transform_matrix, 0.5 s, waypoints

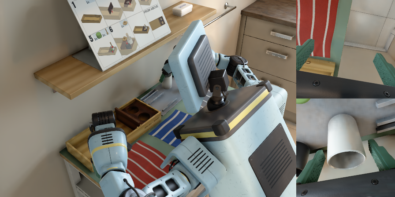R 673 -297 74, 43 1 -90, 0 100 1, 80. L 328 407 194, 0 0 -100, 0 100 0, 110. Base. Camera -299 819 1052, 57 -56 -61, -72 -69 -4
right matrix: -0.903 -0.002 0.429 0.673 0.001 1.000 0.007 -0.297 -0.429 0.007 -0.903 0.074; gripper: 0.080
left matrix: -1.000 0.000 0.000 0.328 0.000 1.000 0.000 0.407 0.000 0.000 -1.000 0.194; gripper: 0.110
base: 0.000 0.000 0.000

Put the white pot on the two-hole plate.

right matrix: -0.902 -0.003 0.431 0.674 0.000 1.000 0.007 -0.296 -0.431 0.006 -0.902 0.073; gripper: 0.070
